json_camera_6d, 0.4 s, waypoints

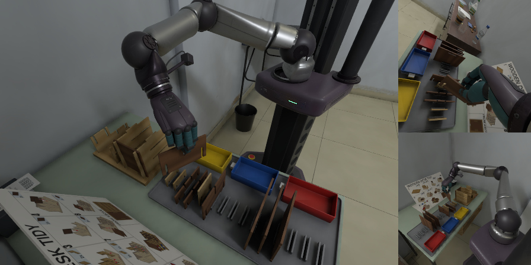R -33 29 491, 6 76 65, 61 49 -63, 0, tips 15 40 124, 20 56 125, 4 55 124, -10 40 66, -21 39 60. Base. Camera 558, -5 -75 -66
{"arm": {"position": [-0.033, 0.029, 0.491], "rotation": [0.792, -0.434, 0.430, 0.608, 0.488, -0.627], "gripper": 0.000, "thumb": [0.015, 0.040, 0.124], "index": [0.020, 0.056, 0.125], "middle": [0.004, 0.055, 0.124], "ring": [-0.010, 0.040, 0.066], "little": [-0.021, 0.039, 0.060]}, "base": [0.000, 0.000, 0.000]}

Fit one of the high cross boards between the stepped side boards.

{"arm": {"position": [-0.177, -0.034, 0.528], "rotation": [0.987, -0.142, 0.073, 0.147, 0.630, -0.762], "gripper": 0.000, "thumb": [0.016, 0.054, 0.119], "index": [0.020, 0.050, 0.123], "middle": [0.004, 0.049, 0.121], "ring": [-0.010, 0.041, 0.066], "little": [-0.021, 0.039, 0.060]}, "base": [0.000, 0.000, 0.000]}
